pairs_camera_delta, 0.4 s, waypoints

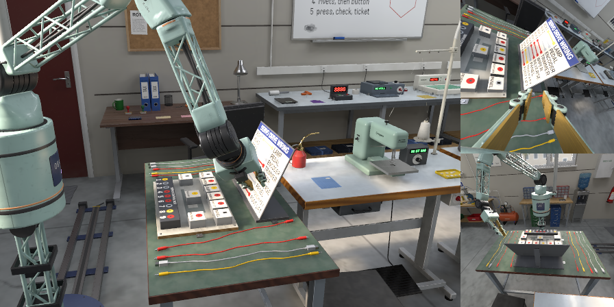R 85 98 1301, 34 40 85, 92 -33 -21, 31. Base. Camera 1556, 0 -94 -34

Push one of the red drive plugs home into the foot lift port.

position x=+58 y=+53 z=+65 rotation rx=+12.1 ry=+19.9 rz=+11.6 | base forward=+0 left=+0 turn_left=+0.0
